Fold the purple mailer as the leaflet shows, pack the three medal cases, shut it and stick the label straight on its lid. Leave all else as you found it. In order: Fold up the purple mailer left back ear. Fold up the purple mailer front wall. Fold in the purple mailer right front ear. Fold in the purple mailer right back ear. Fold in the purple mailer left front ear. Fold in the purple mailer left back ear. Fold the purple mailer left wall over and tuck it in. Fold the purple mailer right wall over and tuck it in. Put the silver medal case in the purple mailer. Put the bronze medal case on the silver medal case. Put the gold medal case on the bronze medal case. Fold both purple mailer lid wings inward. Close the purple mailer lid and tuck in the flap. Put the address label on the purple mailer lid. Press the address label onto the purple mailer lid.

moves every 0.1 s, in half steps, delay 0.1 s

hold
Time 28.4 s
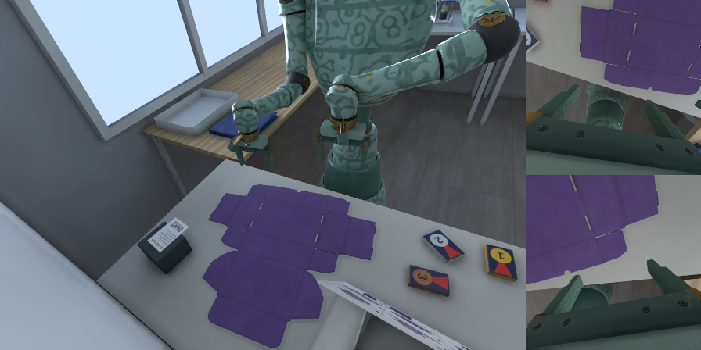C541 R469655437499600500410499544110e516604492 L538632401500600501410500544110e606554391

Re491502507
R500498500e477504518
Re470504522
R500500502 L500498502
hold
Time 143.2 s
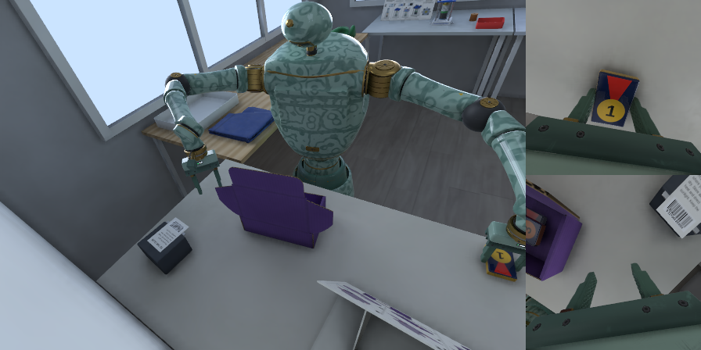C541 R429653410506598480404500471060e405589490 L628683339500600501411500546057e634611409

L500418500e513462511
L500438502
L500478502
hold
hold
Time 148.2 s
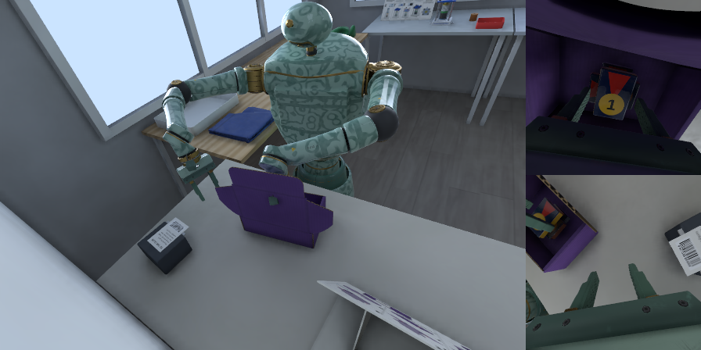C541 R431654403526593473419506442049e404595489 L490668393500600501409500541076e561600399

R507496478485468485497 L543442491498526504495
R507498478487468487500 L555470484500532506500
R505498478487468487497 L562486480500536506495
R507496480485468487500 L563494480498538504500
R507496480485468487497 L562496480498536506495
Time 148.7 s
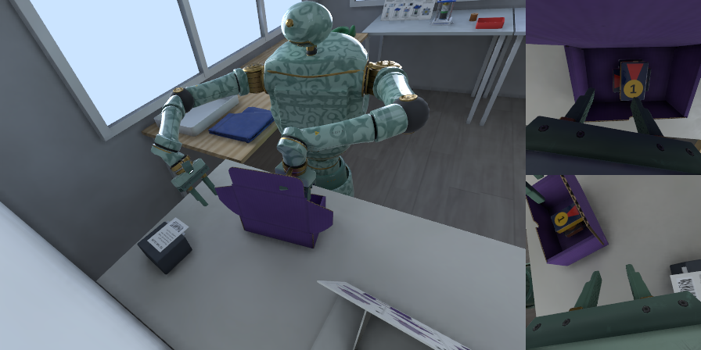C541 R432653397546584473442506419043e405601485 L503657389495600499423496564062e576594395

R505498480487470487500 L562496480498536506500
R505498480487472487500e518530467 L562496480498536504495
R505498490493482491500e513524479 L560494480498536506500
R502500498498494498500 L562496480500536506495
L563494482500536506500
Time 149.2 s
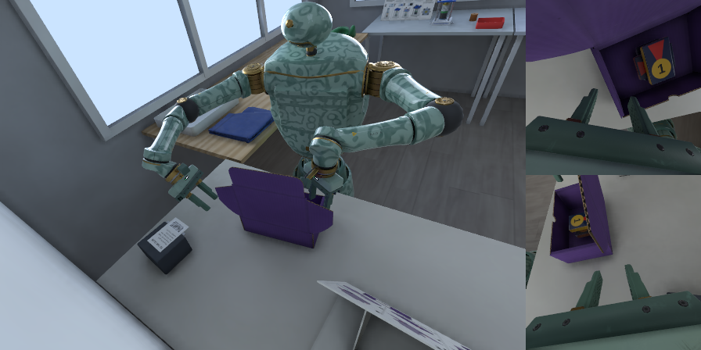C541 R433653393560576477463502407040e409609477 L520656383488599500450494587047e596599394

L561494482498536506496
L560496480498536504500
L554496478498536504497
L540492473498536506500
L524488466498536506500
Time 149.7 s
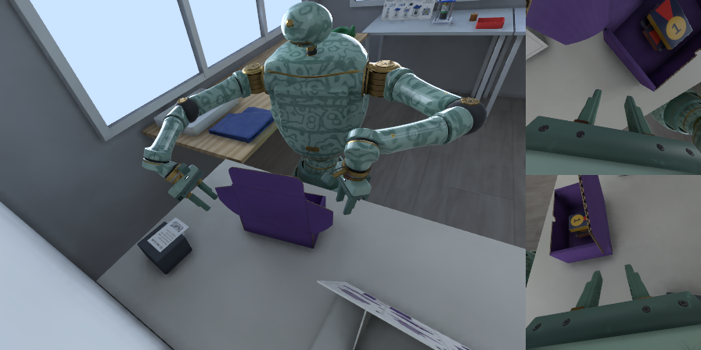C541 R433653393560577477463502407040e409609477 L536654377483598503484494599040e613603398

L503486460498536506500
L487484453498536506500
L477482448498536506500
L476480446496536506500
L474480446496536506500
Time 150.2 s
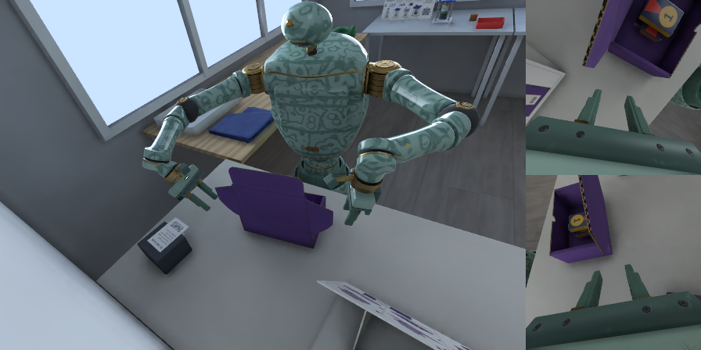C541 R433653393560577477462501407040e409609477 L534650364479597509520496598040e609605397

L475482450498532506500
L484490469498520504500
hold
L500498500
hold
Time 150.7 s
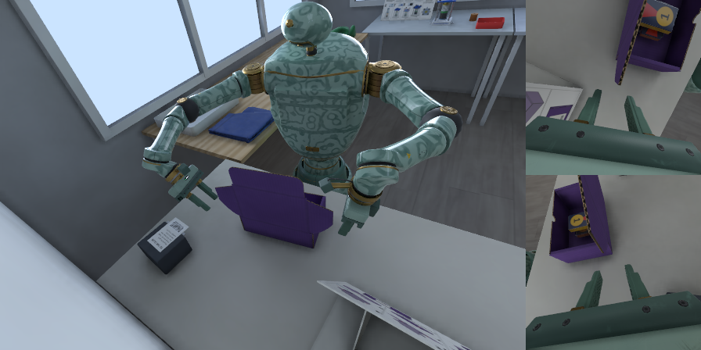C541 R433653393560577477463501407040e409609477 L530647355477597512538498592040e598605394

R500496502 L500496502
R500484502e506516502 L500484502e500494504
R502466502498500500500e516522499 L502466502498500502500e495484510
R502456502e526510496 L502454504e491474513
R500456502e529496492 L502456504e485468513
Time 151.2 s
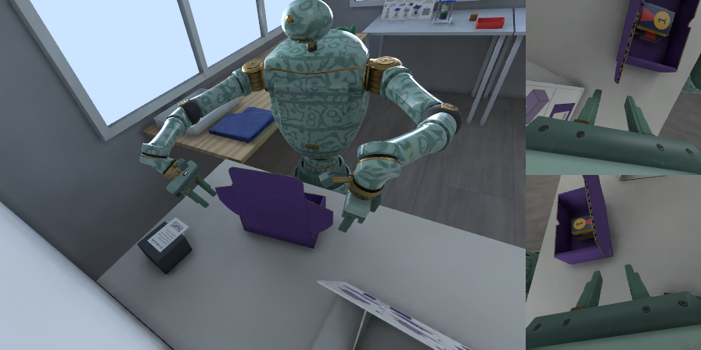C541 R433647393560576477463501407040e411611477 L530642355476597511538499592040e598603395

R500468500e529492490 L500468500e483472513
R500484498e527502490 L498482498500500498500e485486509
R500498500e517510493 L500496500e492500501
Re504510496
hold
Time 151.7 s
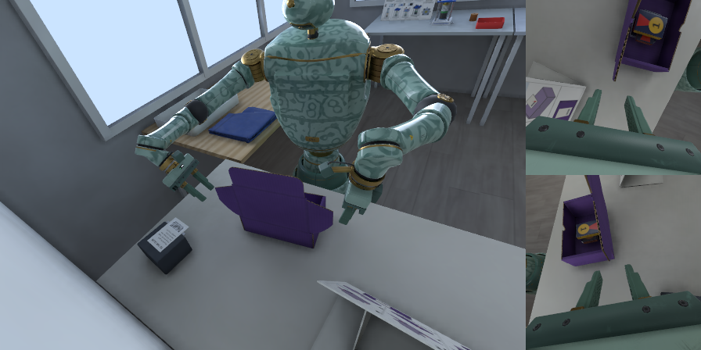C541 R433642393560576477463501407040e418611475 L530637356477597511538499592040e594598398

hold
hold
R524500500502504500495 L476504506502506500495
R546502497502506498490 L453510511504510502490
R551506491 L447512516
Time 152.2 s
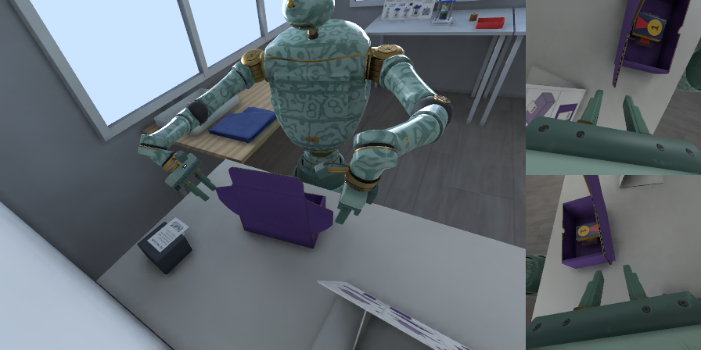C541 R437642393560577476461502408029e418612475 L526637356477597513541498591030e592598398

R545506485 L452512521
R529504490 L473508514
R510500497
R502498502500500500500
R500496502500500500470 L500496502500500500470
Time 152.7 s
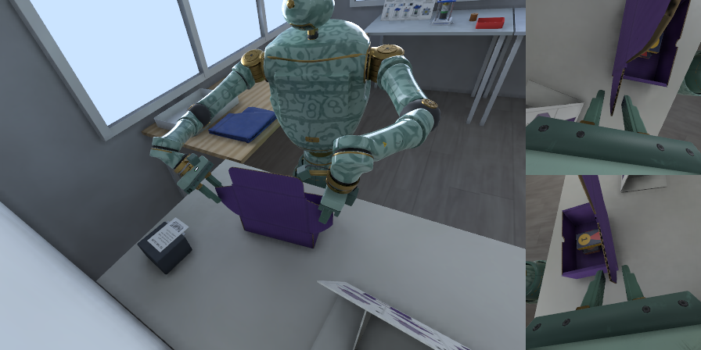C541 R445644390560576476460502408030e420615474 L518640359477596513542498591030e585600398

hold
hold
hold
R502500502500502500500 L502500502500498500500
R505498508500516500500 L503500508500484500500
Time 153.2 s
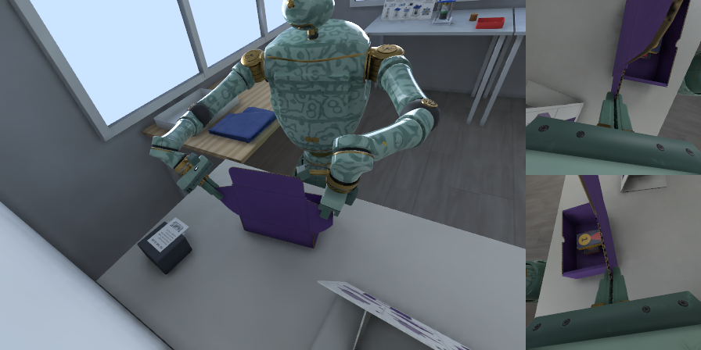C541 R445643390560576476460502408002e420614474 L518639359477596513542497591002e585600398

R507498515500530502500 L505498514500470500500
R511498517500536502500 L505498518500464500500
R511498517502536500500 L505498518500464500500
R513498515502536500500 L503498518500464500500
R513500515500536500500 L501498516500462500500
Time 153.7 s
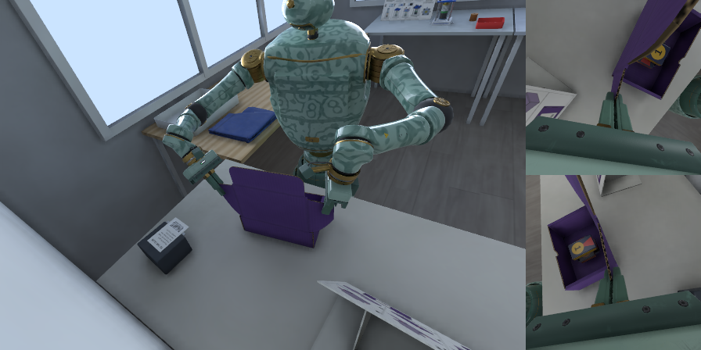C541 R447643393549577459435501424002e413618485 L519639363474597505514498599002e593600398

R515500515500536500500 L501498516500462500500
R515498513502536500500 L499500518500462500500
R515500511502536500500 L497498518500464500500
R517500509502536500500 L497498518500464500500
R517500509502536500500 L495500518500462500500
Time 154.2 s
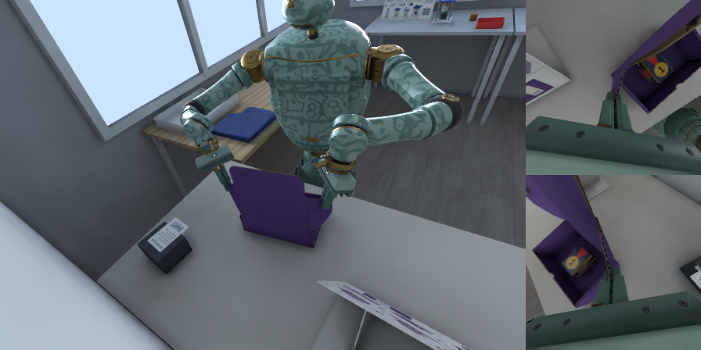C541 R450643397531577443412500453002e410619493 L519639367475597495477499597002e598599398

R518500507502536500500 L495500516500464500500
R518500507502536500500 L493500516500464500500
R520500505502534500500 L493500516500464500500
R520500503502534500500 L491500515500464500500
R520500503502534500500 L489500513498464500500
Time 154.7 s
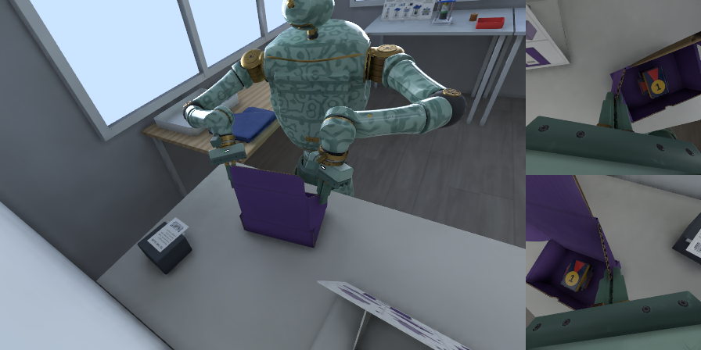C541 R455643398508576436401500487002e410619492 L517639372478597486444499583002e599596398

R520502503498534500500 L489500515496464502500
R522504504496534502500 L491502517494466504500
R522506504494534502500 L491504517492466505500
R522508504490532501500 L491504519489466507500
R522510505486530503500 L493508522487468509500
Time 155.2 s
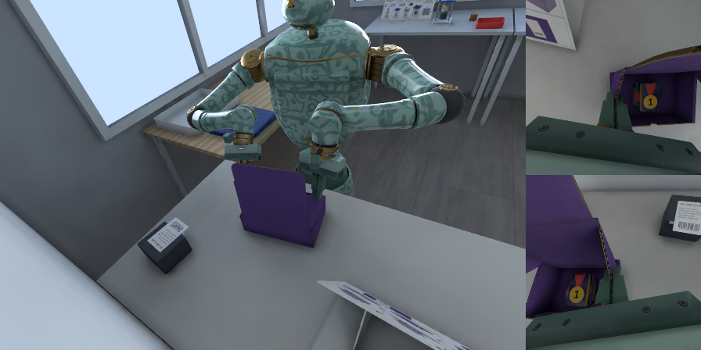C541 R460644399484572433403499522002e416621483 L515640376482595473418501558002e597592398

R522512507484528503500 L493510522485472511500
R521516509480524505500 L496512524481476513500
R519520511474518506500 L498518524475482514500
R515524515471508510500 L502522524471490514500
R511528517471502512500 L506526524469498514500
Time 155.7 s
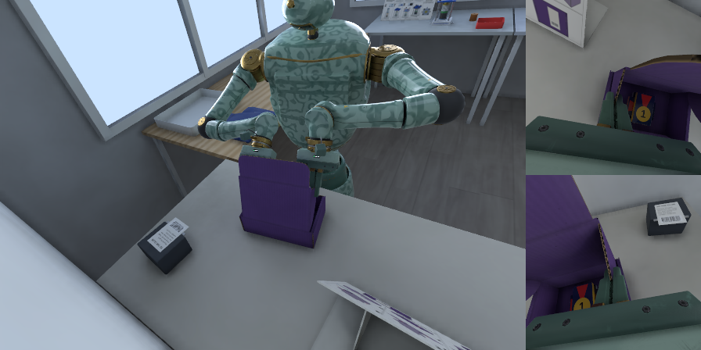C541 R465648402463554424411502545002e424631479 L514644382480585450407499536002e597593398

R509530517469498514500e496518522 L508528523467502514500
R507530517471496516500e495510520 L509530521467506512500
R503530514473492518500e493506520 L509532519467510508500
R501528512475490520500e493504516 L509530517470510506500
R501518508487494513500 L505518510482508503500
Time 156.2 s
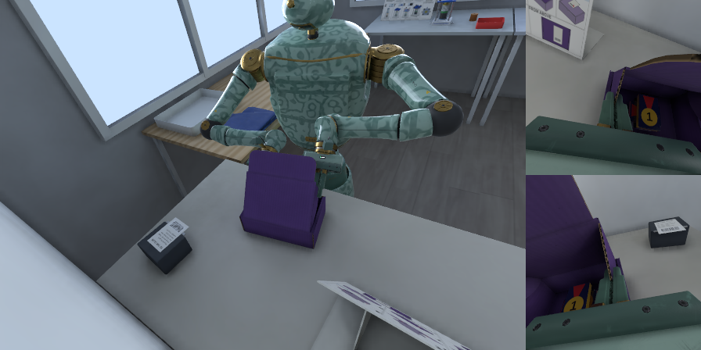C541 R466655406460522411409502541002e424636485 L517651387468561427408499539002e600603399

R500508502498498506500
hold
L498502502
L498502502502502498518
hold
hold
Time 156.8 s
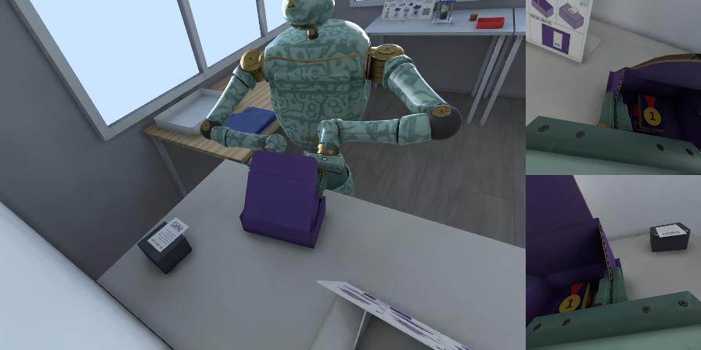C541 R466656407461517409408500540002e423637487 L518653388467557425409500541007e601607400

hold
L504496504502500498505
L512480525514500495500
R500502500 L521464544525502490505
L526464532527510484500
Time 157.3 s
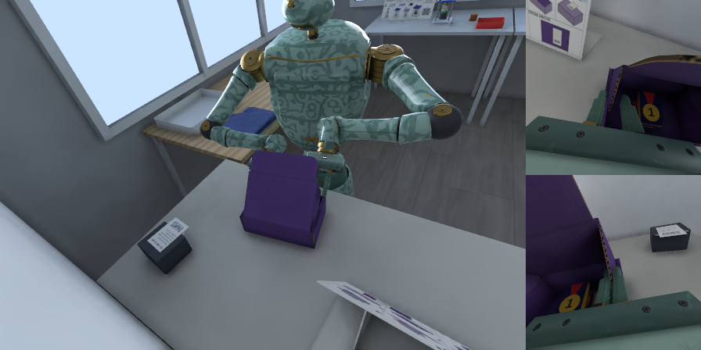C541 R467656407461517409408500539002e423637487 L519651390467561428409500542025e602605399

L529472510525518482506
L532474500523522484500
L532474500523524486505
L530474500523522486500
L530472498521522483506
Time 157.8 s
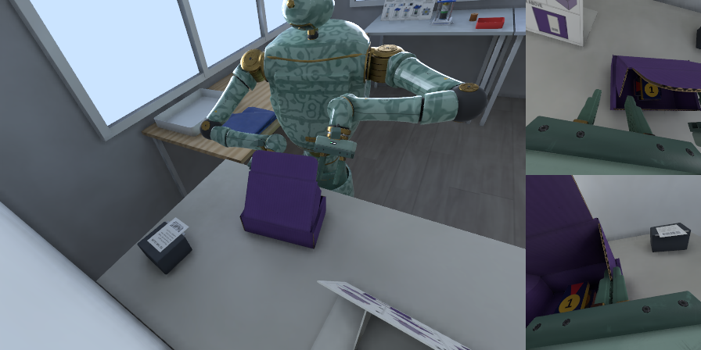C541 R467656407461517409408500539002e423637487 L527643394468580450418503556041e614594401

L528472498521524483500
L524474498521524485504
L514472495517526485500
L507472492513528485505
L497472490511530485500
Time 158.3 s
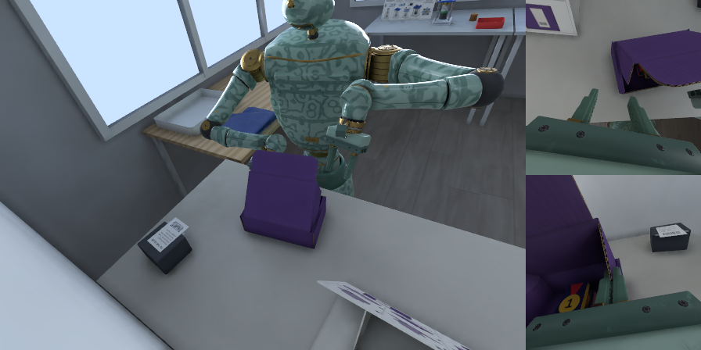C541 R467656407461517409408500539002e423637487 L533635393472592473433502575051e621588404

L489474487509530485503
L481474487507530484500
L477474486505532486504
L475474484503532486500
L477474484503532486504
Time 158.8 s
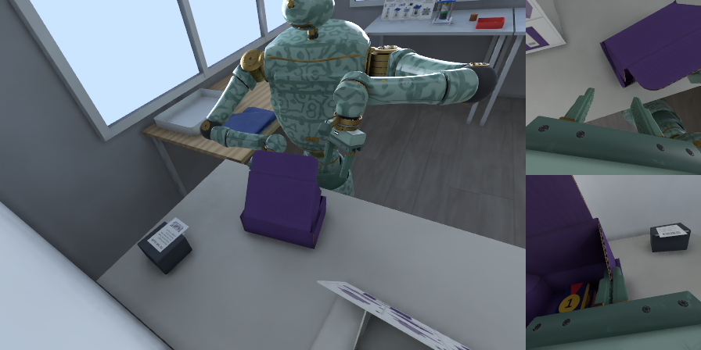C541 R467656407461517409408499539002e423637487 L530628390480597488459502591063e613583402

L477474484503532486500
L477474484503532486504
L475474486505530486500
L471476486503530488503
L464478492503532488500
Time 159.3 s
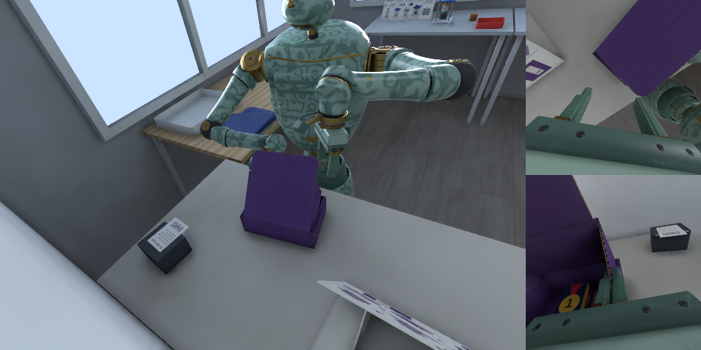C541 R467656407461517409408499539002e423637487 L523621385491600497489502599071e598578400

L456482499503532488500
L437488512501532492500
L420496527500530496500
L411502536500526500500
L409506540498526500500
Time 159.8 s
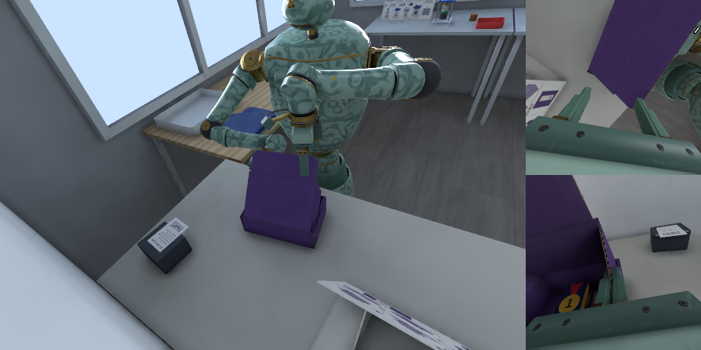C541 R467656407461517409408499539002e423637487 L508617387500600501520499598074e578575401

L409508540498524500500
L415506536498522502500
L448504523500514502500
L483502509500504502500
hold
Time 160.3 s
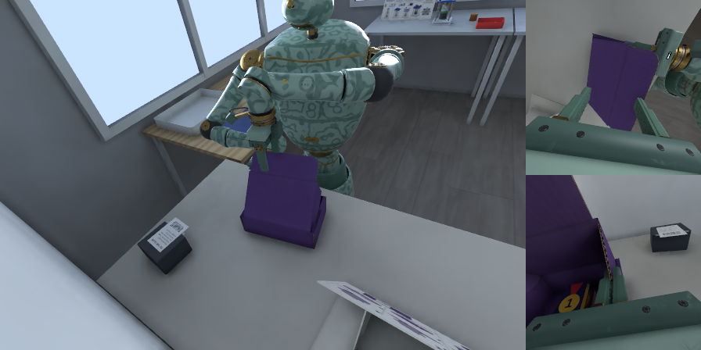C541 R467656407461517409408499539002e423637486 L486619397501600501540499592074e556576407

hold
hold
hold
hold
L502500498
hold
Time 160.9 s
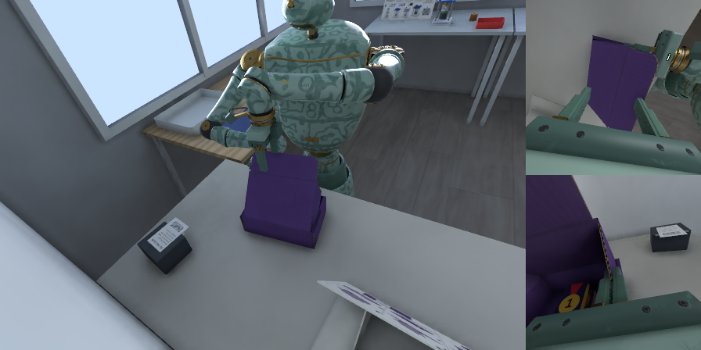C541 R467656407461517409408499539002e423637487 L486619397500600501540500592074e557576407

hold
hold
L506530506
L511558513
L513558517500498500500
L511544519
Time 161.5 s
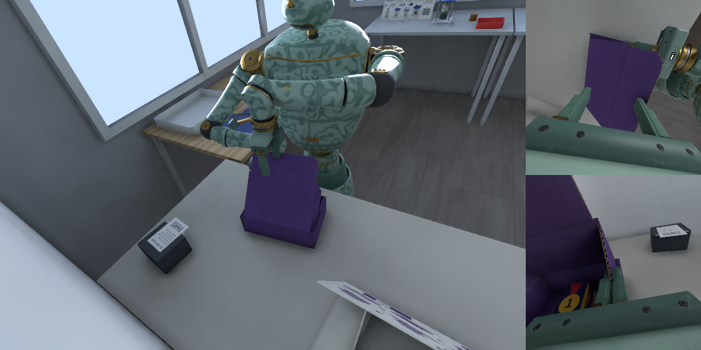C541 R467656407461517409408499539002e423637487 L487625398500600500540500592074e559580405

L509544521
L509548519500500500496
L505550510
L500548498498502500489
L497540490494502502500
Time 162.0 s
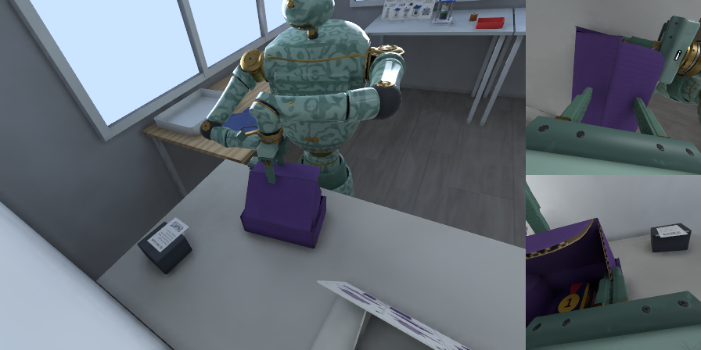C541 R467657407462516409408499539002e423637487 L489637402500600501539499592070e562587403

L495532486490500503489
L493524483490500503500
L493526481494500502490
L494522478498500502493
L493520479
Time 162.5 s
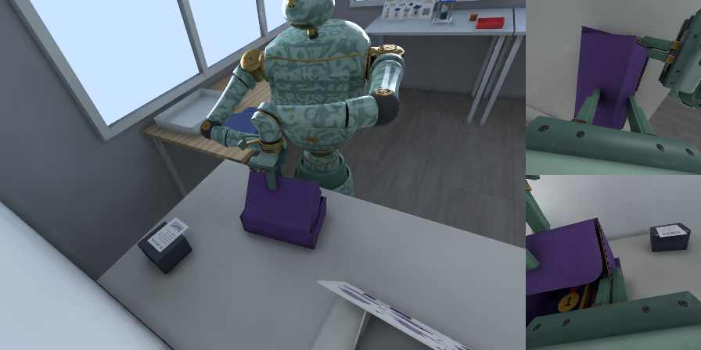C541 R467657407461517409408499539002e423637487 L487644398497600494540507592044e561592403

hold
L498508494
hold
L500502500498500500505
L503498510496500502500
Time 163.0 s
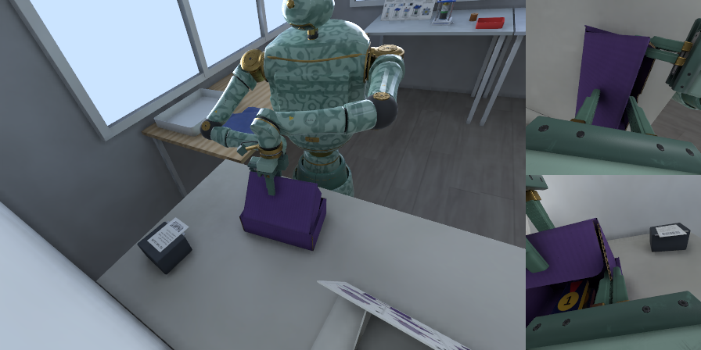C541 R466657407461517410408498540002e423637486 L486646396497600495540506592046e561594403

L509490519492498503505
L510484523490498503500
R500500502500500498514 L508482523492500503500
L505486514496500502500
L502494506498500500497
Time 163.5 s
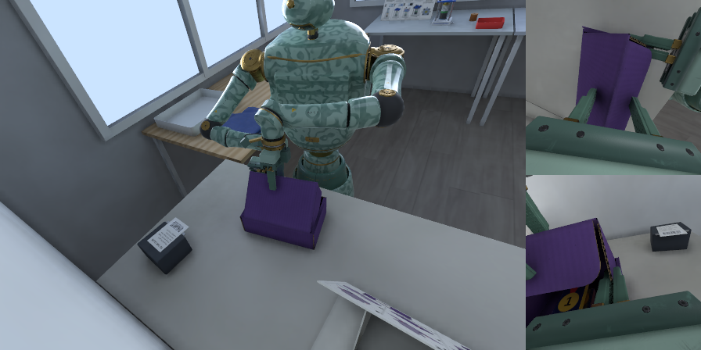C541 R466657407461518410408499539016e423637487 L488643400494599488539513591057e564591402

L502500502500500500496
R502498500
hold
R504500506 L500500500500500500503
R515500539
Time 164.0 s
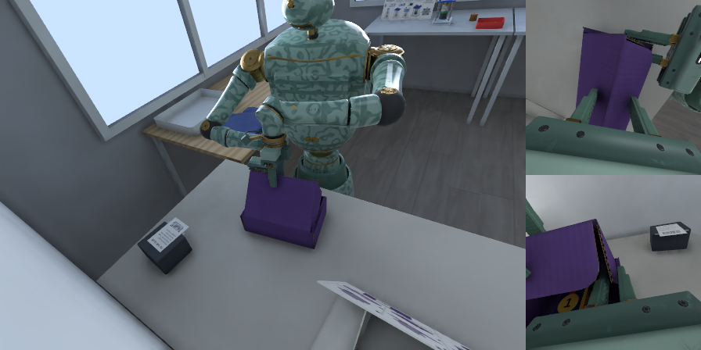C541 R466657407461518410408499539016e423637487 L489643401494599487539514591053e564591402

R525500570502498500493e504528532
R512504559512500495500e496514528
R494512530523502488494
R489522509517502491500
R496528502
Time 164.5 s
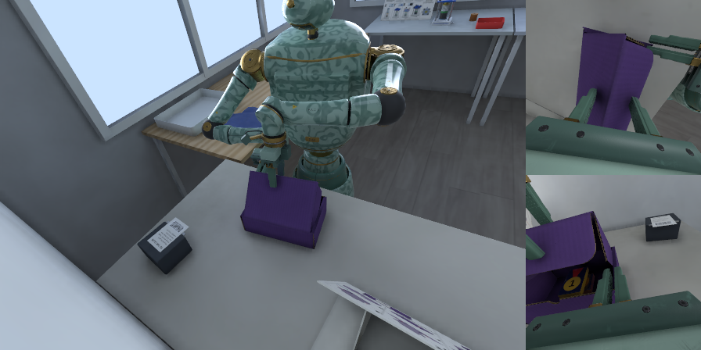C541 R469658418462528412408500539006e423640493 L489642401494599488539514591056e564591402

R500520500
hold
hold
hold
L498516494500500500497
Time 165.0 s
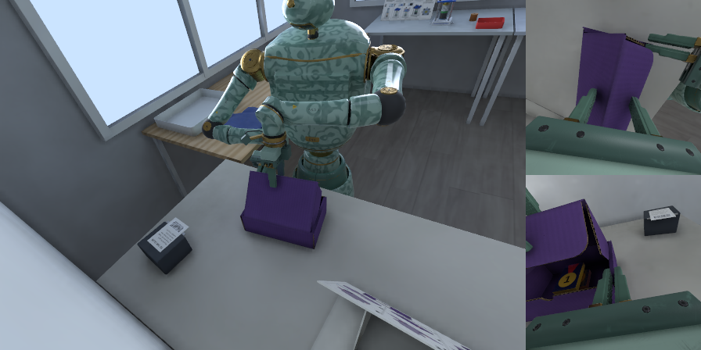C541 R469661419462529412408500540006e423641494 L489642401494599488539514591056e564591402

L497532490498502500500
L498542494494502502497
L502544500490500503500
L504542504490500505503
L504540504492500503512e508534499
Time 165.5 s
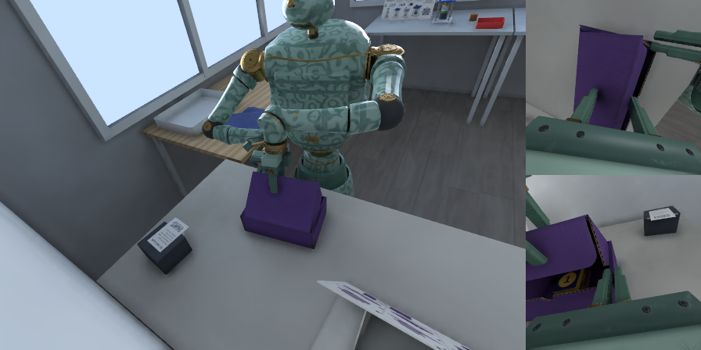C541 R469661419462529412408500540006e423641494 L488650401492598484539518590053e565596402

L504540504494500502500
L502536502496500502500
L502526500498500500497
L500514498
L500508498502500500490
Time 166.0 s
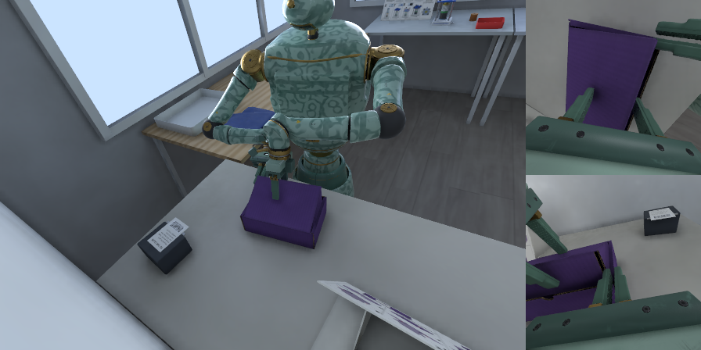C541 R469661419462529412408500540006e423641494 L489658402489597477539525589065e566602402

hold
L500504500502500498508
L500504500
hold
hold
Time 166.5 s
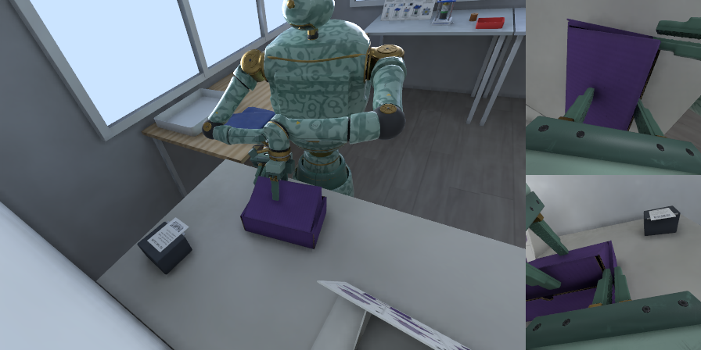C541 R469661419462529412408500540006e423641494 L489658402490597478539525589065e566602402

L511502521515500493529
L519504539529500488535
L516510535531500488500
R500506502504500498506 L508518525527502488500
R497492508504502498500 L505534518519502491500
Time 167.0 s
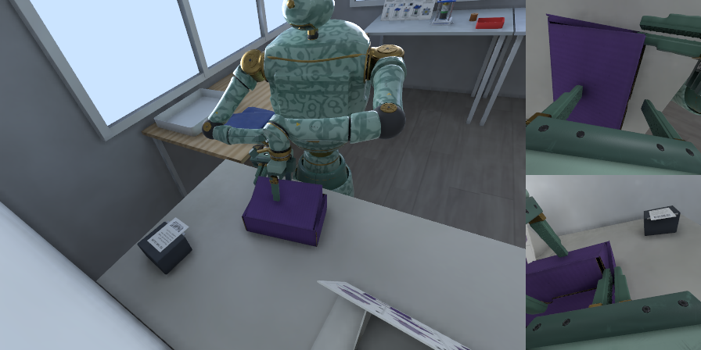C541 R469661419462529412408500540006e423641494 L492658407496600492540509591101e566602402

R489474511504504498500e496496504 L503544512
R466468506514504497500e478474506 L505548510
R498500500500500500504 L498500500500500500500
R520518499 L494488500500500502500
hold
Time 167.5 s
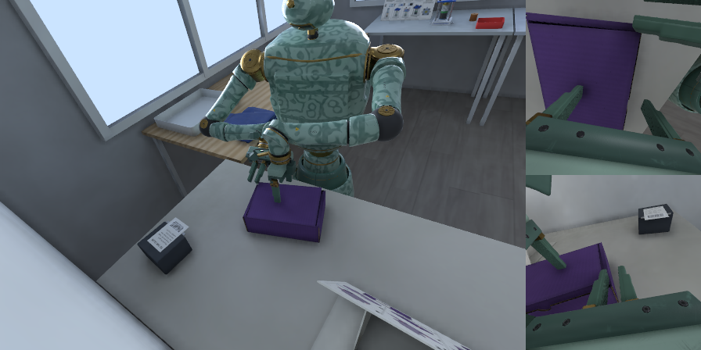C541 R466661420462536415409500541018e421640495 L491661409496600494541507591100e566603402

hold
hold
R500502502 L502500502502500498500
R487500507 L509500513504494496500
R475496512504500498500 L514502525506490496500
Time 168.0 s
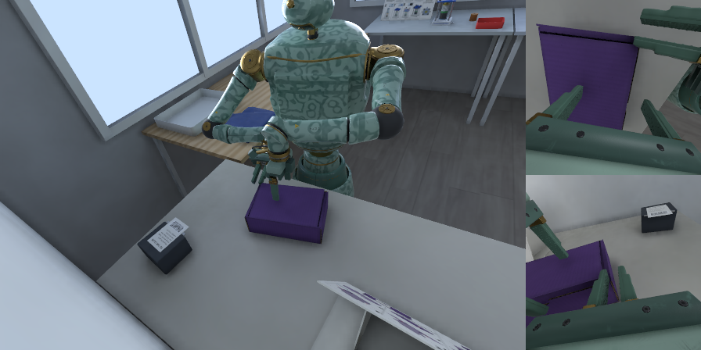C541 R468661420462533414409500541018e422641495 L491659409496600495541506591100e565602402

R475490508516500497500e476474506 L516502529508488495500
R482486503530500494500e482472493 L514504527508488495500
R486484501536498494500e489478487 L509514517
R486484501539498493500e491480483 L505524508
R484484501537498492500e493474481 L502524502
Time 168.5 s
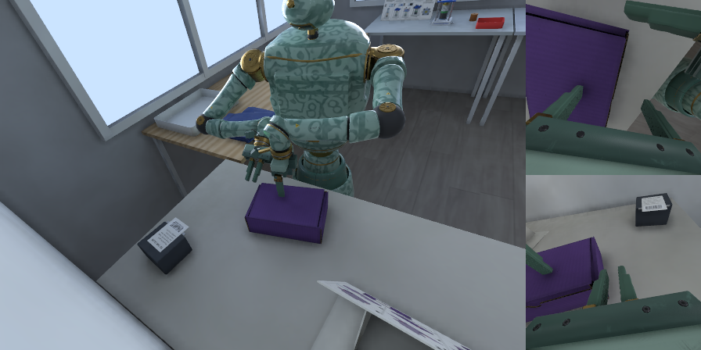C541 R462659422464551422408496540018e417635496 L495661415500600500532500595100e566602402

R480482501536498494504 L502518502
R458486501530492494500 L502510502
R436488500522486496504 L502504502
R430484499510478505500 L500486502
R434482493497472516500 L504468496504500500480
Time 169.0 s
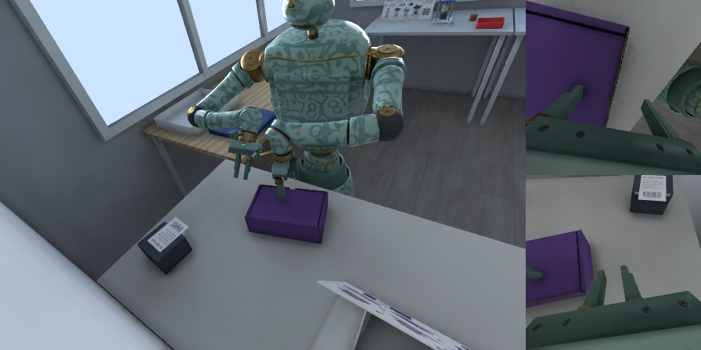C541 R452655422472574439406490532026e410625498 L495664415500600500532501595100e566604402

R444482492489474521500 L520462467504500504500
R454484493486476525503 L536468438503500508462
R465488490482482527500 L543470425505500512500
R473492488478488529500 L543472423505500512480
R477492488478490531500 L543472423503500512500
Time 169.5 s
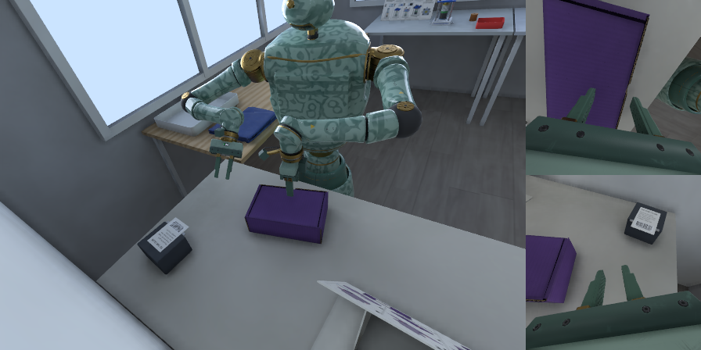C541 R438650420473562427405472512029e404618513 L501656404494600503532499595060e577601399

R477494486482492531500 L543472425503500512480
R473494478490494533500 L543472423505498512500
R470494474500496534500 L539474429503498512500
R468492470508498535500 L523484457501500508500
R468494470510498535500e502496468 L507494486
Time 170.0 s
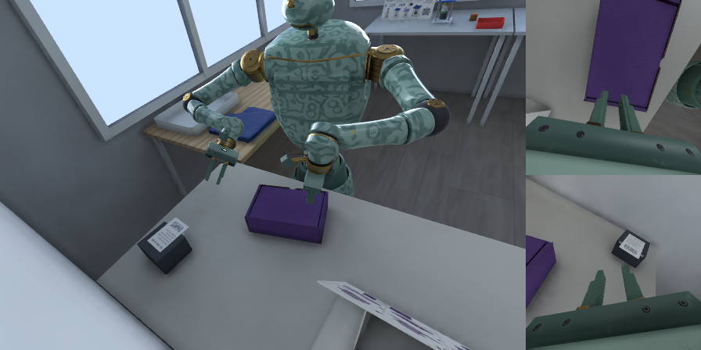C541 R430649414463543418417445509029e404619515 L513648382482598507532499595020e592601398

R468494470511498537500e502494468
R468492468511498537500 L500500502
R470492468510498535500
R470494470510498535500
R470492470512498535500
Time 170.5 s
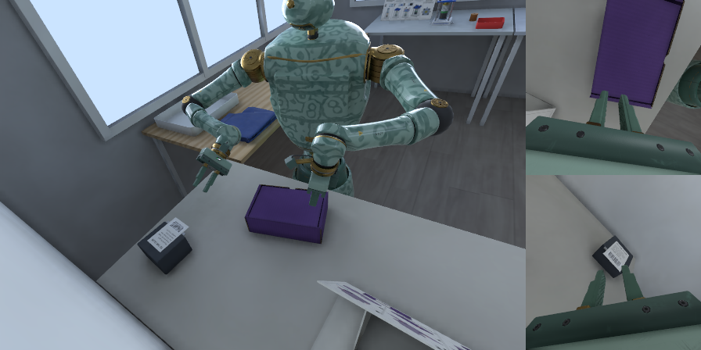C541 R421647405451537421440420500029e405619506 L514648380481598508532499595020e593601398

R470492468511498537500
R470492468511498537500
R470492468510498535500
R472492470510498535500e504488474
R472492472510498533500
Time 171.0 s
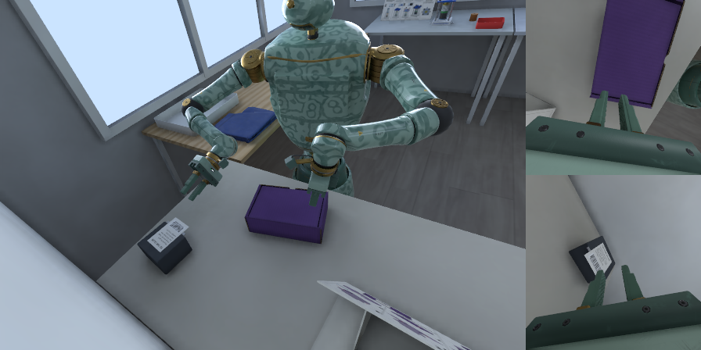C541 R412645396441527424471405489029e407619499 L514648380481598508532499595020e593601398

R483494483507498521500
hold
hold
hold
R500532500494502504500
